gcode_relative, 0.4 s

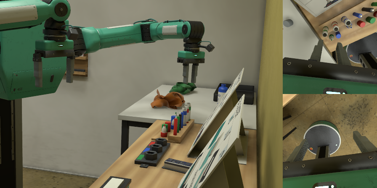R 458 -201 256, 0 0 -100, 0 -100 0, 110. L 551 456 201, 0 -1 -100, -33 -95 1, 33. Base. Camera 1360 -1026 453, -57 80 -19, 81 58 4

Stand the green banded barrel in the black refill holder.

T1 G91 G1 X0.0 Y0.3 Z0.1
T2 G91 G1 X-6.0 Y23.8 Z-39.3 A-0.2 B-0.2 C-6.1 S32.9
